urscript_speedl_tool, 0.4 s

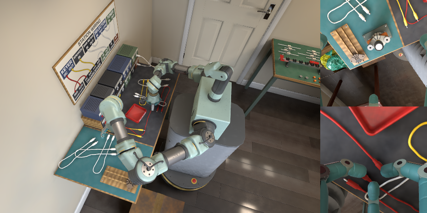R 8 1151 780, 0 100 0, 3 0 100, 24, tips 0 -20 133, 17 10 133, -17 10 133. L -162 880 426, 0 100 0, 23 0 97, 142, tips 0 82 147, 71 -41 147, -71 -41 147. Base. Camera 1190, 4 83 56, 100 -5 0

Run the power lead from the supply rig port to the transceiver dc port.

speedl(in_tool([-0.003, 0.000, 0.064, 0.02, 0.00, 0.00]), a=5) # right
rq_move(211) # right
set_thumb([0.000, 0.000, 0.000]) # right
set_index([0.000, 0.000, 0.000]) # right
set_middle([0.000, 0.000, 0.000]) # right
speedl(in_tool([0.000, 0.000, 0.000, 0.00, 0.00, 0.00]), a=5) # left
rq_move(0) # left
set_thumb([0.000, 0.000, 0.000]) # left
set_index([0.000, 0.000, 0.000]) # left
set_middle([0.000, 0.000, 0.000]) # left
set_base([0.000, 0.000, 0.000])
